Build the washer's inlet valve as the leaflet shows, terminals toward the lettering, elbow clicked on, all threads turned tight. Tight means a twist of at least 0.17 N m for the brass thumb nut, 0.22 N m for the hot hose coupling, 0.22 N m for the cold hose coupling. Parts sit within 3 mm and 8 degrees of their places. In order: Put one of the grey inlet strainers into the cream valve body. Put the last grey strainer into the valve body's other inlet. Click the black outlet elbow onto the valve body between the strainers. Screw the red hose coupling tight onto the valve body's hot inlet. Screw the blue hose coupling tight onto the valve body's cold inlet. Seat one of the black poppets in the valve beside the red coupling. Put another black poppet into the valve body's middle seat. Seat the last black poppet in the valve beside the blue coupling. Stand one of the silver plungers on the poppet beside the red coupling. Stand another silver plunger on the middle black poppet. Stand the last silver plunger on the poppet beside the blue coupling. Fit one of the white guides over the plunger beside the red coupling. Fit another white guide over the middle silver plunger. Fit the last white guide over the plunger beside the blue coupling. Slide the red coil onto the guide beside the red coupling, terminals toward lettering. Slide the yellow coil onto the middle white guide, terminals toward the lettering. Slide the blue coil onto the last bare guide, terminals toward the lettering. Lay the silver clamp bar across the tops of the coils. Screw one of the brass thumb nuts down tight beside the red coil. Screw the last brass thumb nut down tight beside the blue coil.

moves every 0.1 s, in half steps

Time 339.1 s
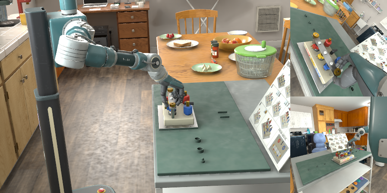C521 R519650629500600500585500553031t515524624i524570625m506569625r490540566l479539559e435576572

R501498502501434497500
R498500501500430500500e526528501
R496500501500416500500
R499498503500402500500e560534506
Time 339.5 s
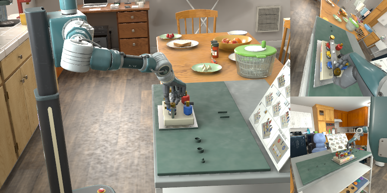C521 R519650629500600500547500588031t515524624i524570625m506569625r490540566l479539560e440581572

R501498502500394500500
R500498500500388500500
R498498501500386500500
R498500501501386502500
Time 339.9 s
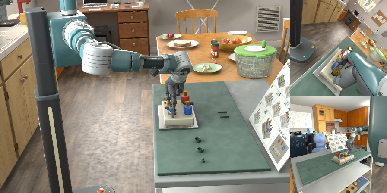C521 R520650629502600501471499596031t515524624i524570625m506569625r490540566l479539559e457585576

R498500501499388503500
R497500499498388501500
R497500499497386499500e574506541
R499498498497386499500
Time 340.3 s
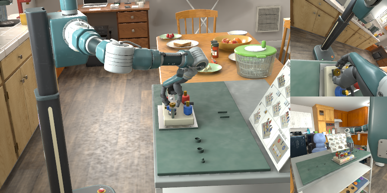C521 R520650629501600502411500545031t515524624i524570625m506569625r490540566l479539560e474587584

R500498500496388499500
R500500500496388499500e546498532
R500500500497386499500
R501498502497394499500
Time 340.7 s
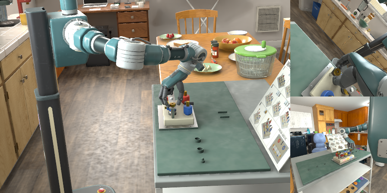C521 R520650628501600502406501466031t515524624i524570625m506569625r490540566l479539559e482586590

R498500501498432501500
R498500501498474501500
R498500501
hold
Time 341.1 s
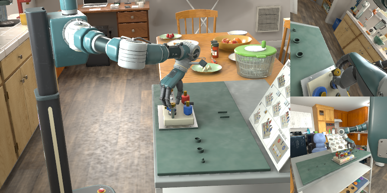C521 R520650628500600501420501440031t515524624i524570625m506569625r490540566l479539559e483587591

Rt500502500i500497500m501498500
R496500501499500498500t500505500i500495500m501496500
R496502501i500495500m500496500
Rt500504500i500495500m500496500
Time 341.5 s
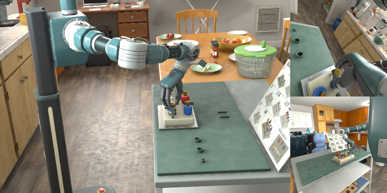C521 R520651628500600501420501440024t515527624i524566625m507566625r490540566l479539559e483587591

R498500501t500504500i500495500m500496500
Rt500499500i500495500m500496500
Ri500494500m500501500
Rt500505499i500498499m500498499
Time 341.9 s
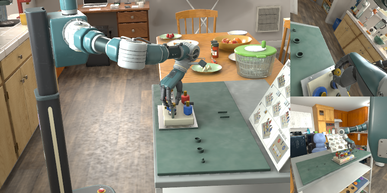C521 R520651628500600501420501440020t515527624i524561626m506564625r490540566l479539560e483587591

R499500503500508500500t501514497i499494498m500494498r500500498l500501498
R498500501500544500500t501517495i498493497m499492497r500500497l501500497
R496498501500586500500i498492497l501501497
R494498500500608500500i498491497m499491497r500500497l501501497
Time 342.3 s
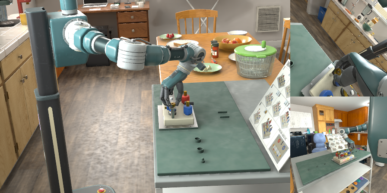C521 R520651628500600501403501477016t515531624i524560625m506564625r490540563l479540556e482587590

R494498502500612500500t502515496m500490497r500500497
R495498504500612500500t502514496m500491497l500500498
R495498504500612500500r500500497l500500498
R497498503501612497500i499493498l500500498
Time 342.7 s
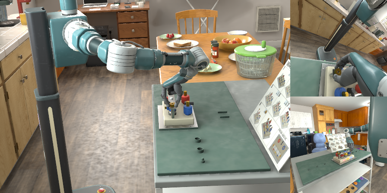C521 R520651628500600500416500555016t515530624i524560625m506563625r490540560l479540554e474587584

R497498503499610498500r500501497l500501498
R497498503499610498500t501515496l500501498
R499498503502612499500t501517495i498491497m500491496
R499498503501612497500t501515496i498493498m500492497r499501499l500501499
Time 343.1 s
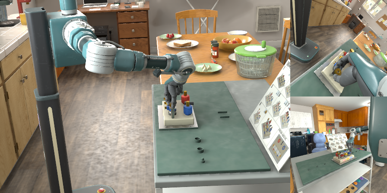C521 R520651629500600501481499598016t515531624i524560625m506563625r491541557l479541552e457584576

R499500503499612498500t501517495i498491497m500491496e407492472
R499500503499606498500t501519493i498490496m499489495r499501499
R501500502501600497500t502521493i498489496m499488495r500501499
R501500502500588500500
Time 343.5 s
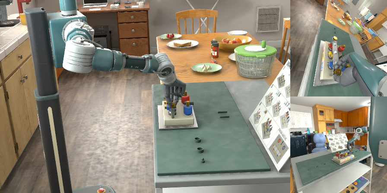C521 R519651629500600501553499585015t515531624i524559625m506563625r490542556l478542551e440581572

R503500501500576500500r500501499
R503500501499568498500
R501500502499564498500e482492498
R500500500500564500500e487520498
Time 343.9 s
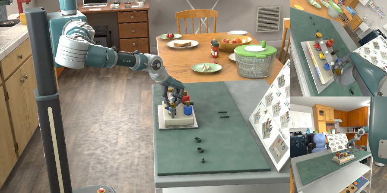C521 R520651629500600501587499550015t515531624i524559625m506563625r490543556l478542551e435577572

R500500500500568500500t501520493i498490496e493540498
R500500500498570501500t500514496i499493498m500492497
R500500500498582501500t501516495i498492497m500490496
R500500500498598501500
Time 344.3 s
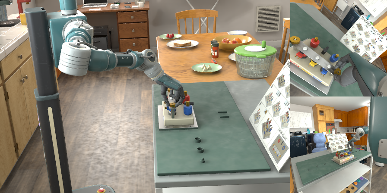C521 R520651630500600501600500497015t515531624i524560625m507563625r490543556l478542551e437583572

R502500499500608500500t501515495i498492497m499490496
R502500499500612500500t501517494i498491497m499489495
R499500498498614501500t502520493i498490497m499488495
R499500498498614501500t502522493
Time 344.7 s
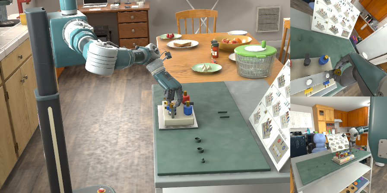C521 R521651629501600502568501426015t515531624i524559625m507562625r490543556l478542551e458585576

R499498498498612501500
R497498497498612501500t502522492
R497498497499612503500
R495498498499610503500
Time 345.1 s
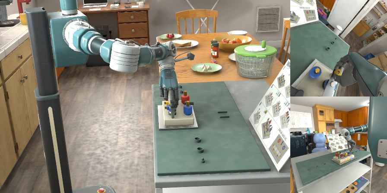C521 R521651629500600501493501400015t514531624i524559625m507563625r490543556l478542551e477588586

R496498499498576501500e539478524
R496498501498534501500
Re506470504
Rt502516495i499494498m499490496e500484500
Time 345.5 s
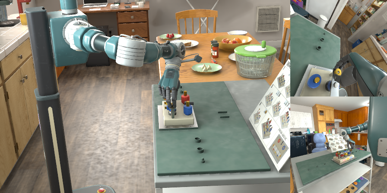C521 R521651629500600500469500405015t515531624i524559625m507563625r490543556l478542551e482584590

Rt502517495
Rt502519494i499492497m499489495
Rt502518494i499493497m500490495
Rt501507498i499497499m500496498
Rt500499500i500501500m500501500
Rt500499500i499501500m500501500
R496498501500496500500t500499500i500502500m500502500
